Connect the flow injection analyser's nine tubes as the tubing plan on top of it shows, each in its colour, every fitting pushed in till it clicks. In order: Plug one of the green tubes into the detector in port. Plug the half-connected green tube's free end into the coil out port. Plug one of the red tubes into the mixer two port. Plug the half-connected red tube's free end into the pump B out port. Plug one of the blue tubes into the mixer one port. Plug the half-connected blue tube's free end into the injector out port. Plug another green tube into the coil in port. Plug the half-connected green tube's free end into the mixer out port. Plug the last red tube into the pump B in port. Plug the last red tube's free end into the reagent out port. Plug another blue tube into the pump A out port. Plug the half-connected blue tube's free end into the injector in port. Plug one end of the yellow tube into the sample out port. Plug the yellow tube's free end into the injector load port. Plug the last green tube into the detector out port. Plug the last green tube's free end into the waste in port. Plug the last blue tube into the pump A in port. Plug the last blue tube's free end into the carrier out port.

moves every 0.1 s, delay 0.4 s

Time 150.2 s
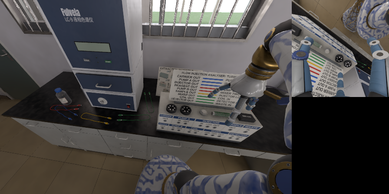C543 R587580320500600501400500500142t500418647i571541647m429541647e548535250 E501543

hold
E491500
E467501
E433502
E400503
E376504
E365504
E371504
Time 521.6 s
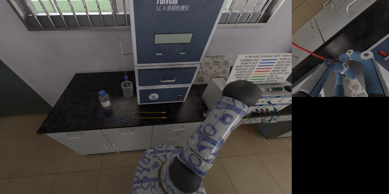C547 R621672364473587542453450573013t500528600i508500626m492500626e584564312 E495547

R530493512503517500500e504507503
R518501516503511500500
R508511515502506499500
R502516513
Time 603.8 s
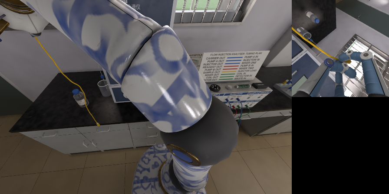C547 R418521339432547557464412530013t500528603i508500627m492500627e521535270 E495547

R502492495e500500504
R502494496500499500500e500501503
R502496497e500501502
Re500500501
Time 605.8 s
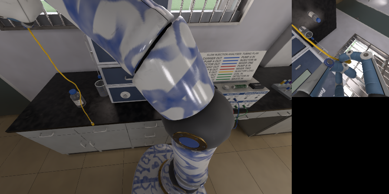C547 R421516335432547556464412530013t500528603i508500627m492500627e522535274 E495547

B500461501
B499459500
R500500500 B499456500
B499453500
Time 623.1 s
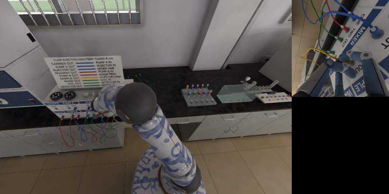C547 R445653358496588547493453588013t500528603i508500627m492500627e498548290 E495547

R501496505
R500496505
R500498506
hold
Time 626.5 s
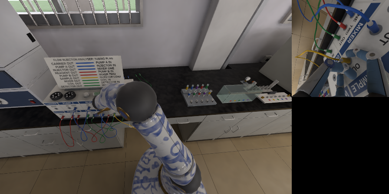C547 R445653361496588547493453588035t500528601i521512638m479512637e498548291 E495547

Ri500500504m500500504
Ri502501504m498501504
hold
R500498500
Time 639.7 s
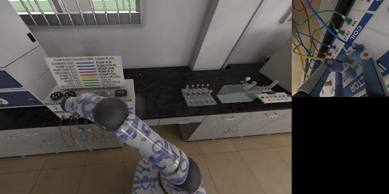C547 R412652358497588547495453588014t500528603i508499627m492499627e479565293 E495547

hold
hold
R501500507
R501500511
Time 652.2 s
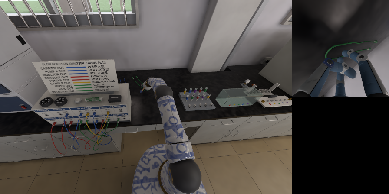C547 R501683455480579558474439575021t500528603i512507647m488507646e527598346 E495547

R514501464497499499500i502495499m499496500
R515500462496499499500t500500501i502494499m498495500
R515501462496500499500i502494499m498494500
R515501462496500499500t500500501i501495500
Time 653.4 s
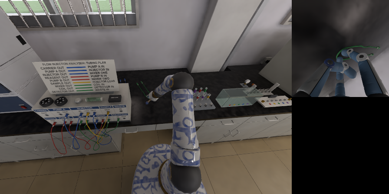C547 R516684418482583553473445579020t500528602i513505647m488505647e541571336 E495547

R515501462
R513501466497500499500
R510500473
R504493488
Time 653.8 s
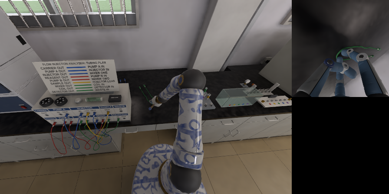C547 R523685402483585550472447580020t500528602i513504647m488505647e547564330 E495547

R500483502i498507500m501506499
R498473507t500500499i498506501m501506500
R498468506t500500498i499504500m500503500
R499470503
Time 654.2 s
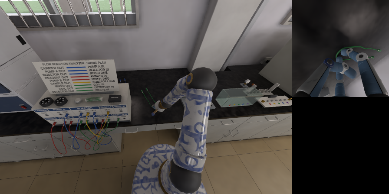C547 R527684389484586548472449581020t500528602i513502646m488503647e552559324 E495547

R499474503i500499500
R499485502t500500501
hold
Rt500500502
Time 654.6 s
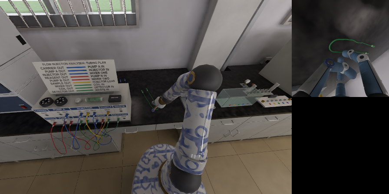C547 R527673391484586548472450582021t500528601i511508647m489507646e550553318 E495547

hold
R500500501t500489516i492495488m508495488
R497501509500499500500t500467528i497498487m504498487
R493501520500498500500t500465525i504502490m496502490
R489502531500498500500t500470513i509506495m491506495
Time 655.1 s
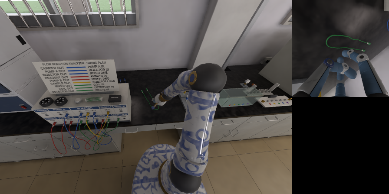C547 R526667392484587547472450582021t500528602i511507647m488507646e549549314 E495547

R487502537500498500500
R485502543501497500500t500488503
R483503547501497501500
R483504548501497501500
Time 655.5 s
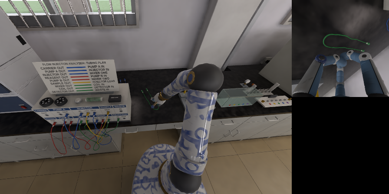C547 R525668395483587547471450582000t500508623i507503636m493504636e548551316 E495547

R484503546502497500500
R486504540
R488505534502498500500
R489507531501498500500
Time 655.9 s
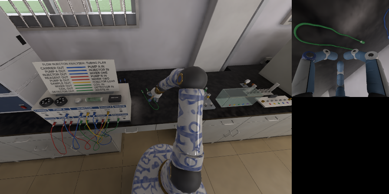C547 R518669414481587546468450580019t500483632i515509633m485509633e544560326 E495547

R490507529
R491508529501499500500
R491509528501498500500
R492509526
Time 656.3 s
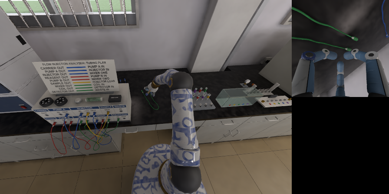C547 R513670429479586546465449579020t500482632i516509633m484509633e539572336 E495547

R493508521501499501500
R495504513
hold
hold
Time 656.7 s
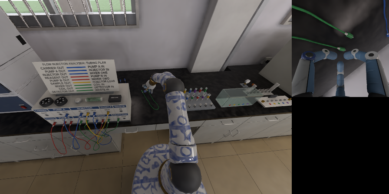C547 R508674443478586545462450578020t500482632i516509633m484509633e536585343 E495547

hold
R501500500t500505504
Rt500512505
Rt500518496
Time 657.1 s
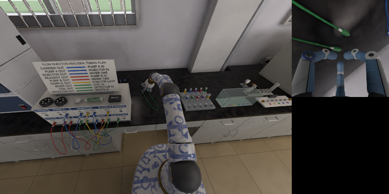C547 R505676449477586546462449577020t500482632i516509633m484509633e534594346 E495547

Rt500523485
R500500500t500522484
Rt500520482
Rt500517481
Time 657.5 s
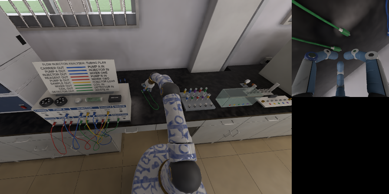C547 R506676449477586546462449577017t500487636i516509633m484509633e534593346 E495547

Rt500513484
Rt500507490
hold
hold
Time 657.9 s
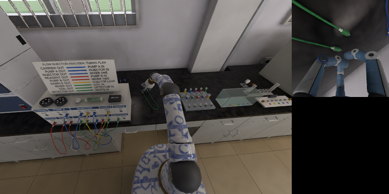C547 R506676449477586546462449577018t500515619i516509633m484509633e534594346 E495547

R502507496
R505515493
R505520493
R503521495
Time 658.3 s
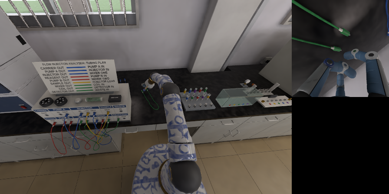C547 R506676449477586546462449577027t500528603i516509633m484509633e534594346 E495547

R501518497t500500499
R501513498
R501506499t500500499
R500502500
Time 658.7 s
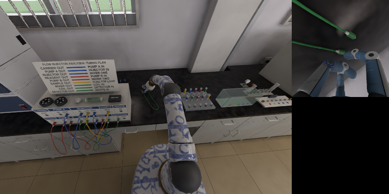C547 R507680448477586546462448577027t500528602i516509633m484509633e535594346 E495547

hold
R500500500t500500501
Rt500500502
hold
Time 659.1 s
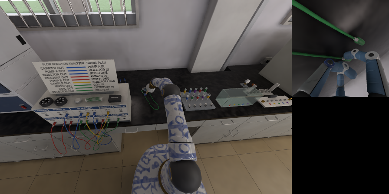C547 R508687447477586546462448577027t500528601i516509633m484509633e536596347 E495547

Ri492495502m508495502
Ri490494498m510494499
Rt500500498i487492491m514492488
Ri492495501m514492488
Ri486493487m514493487
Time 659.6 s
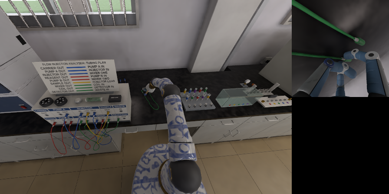C547 R508688447477586546462449577027t500528602i516509633m484509633e536597347 E495547

Ri485495487m515496487
Rt500500501i485497487m516498487
Ri486499490m515500489
Rt500500501i486499491
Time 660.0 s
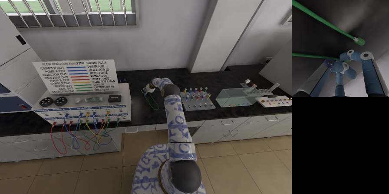C547 R508687447477586546462448577015t500528601i509502631m491502630e536597347 E495547

Rt500500501
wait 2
R500488498
R500475496
R501465494501501500500
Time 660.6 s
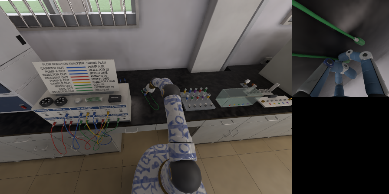C547 R508687447477586546462449577014t500528602i507500629m491499629e536597347 E495547

R502460494502502500500
R503451492503502501500
R504445491503503502500
R505440490504503502500
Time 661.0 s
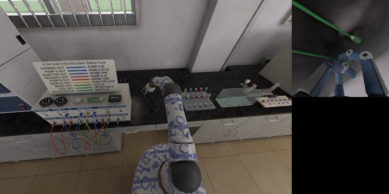C547 R508684446477586546462448577014t500528602i507500629m491499629e536592345 E495547

R504440490504503502500
R504439490504504502500
R504440491504504502500
R503442492505503502500
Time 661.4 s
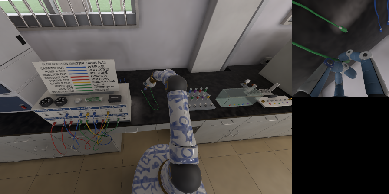C547 R509662442477583551466444576014t500528602i507500629m491499629e537576338 E495547

R502444493505503502500
R502445494506503502500
R502445494506503502500
R502445495505503502500
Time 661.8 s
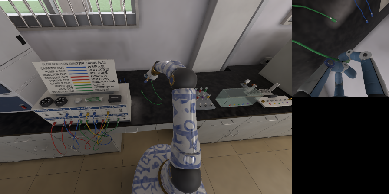C547 R511637438478579558472438573014t500528603i507500629m491499629e538560327 E495547

R502444495506503502500
R502446495506503502500
R502448495506503502500
R501453495505503501500
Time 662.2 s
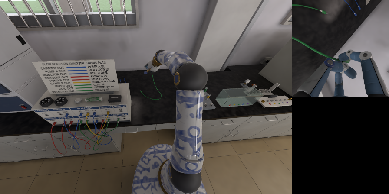C547 R512613435478573565477431569014t500528602i507500629m491499629e538551316 E495547

R501459496504503501500
R502464496504502501500
R503466496504502501500
R503467496505503501500
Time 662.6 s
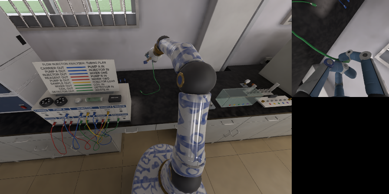C547 R513592434479567571481426564014t500528602i507500629m491499629e538545308 E495547

R502467497505503501500
R503467496504502501500
R504466495503502501500
R506468495503503500500
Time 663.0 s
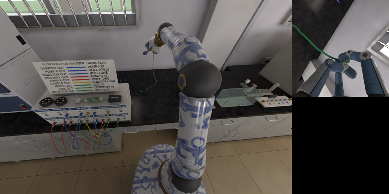C547 R514573431481561577485421560014t500528602i507500629m491499629e537543303 E495547

R507470494503503500500
R508471493502503500500
R510472492502503501500
R509476493
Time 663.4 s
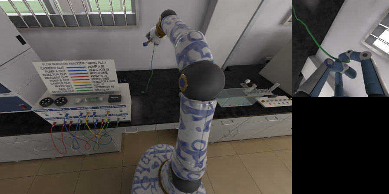C547 R515559429483557581489418555014t500528602i507500629m491499629e536541301 E495547

R509479494501502500500
R505488496
hold
R500500500
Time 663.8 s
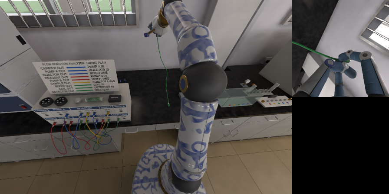C547 R519546427486554583491416553014t500528603i507500629m491499629e536540299 E495547

hold
hold
hold
hold
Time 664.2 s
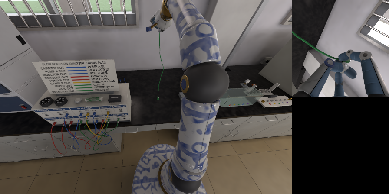C547 R521541425488553584492415552014t500528602i507500629m491499629e537540298 E495547

hold
hold
hold
hold
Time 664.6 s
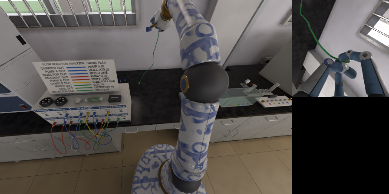C547 R521541425488553584492415552014t500528602i507500629m491499629e537540298 E495547

hold
hold
hold
hold
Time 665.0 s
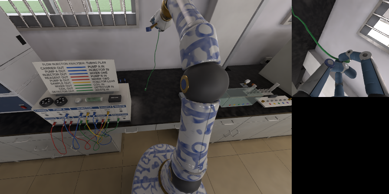C547 R521541425488553584492415552014t500528602i507500629m491499629e537540298 E495547

hold
hold
hold
hold
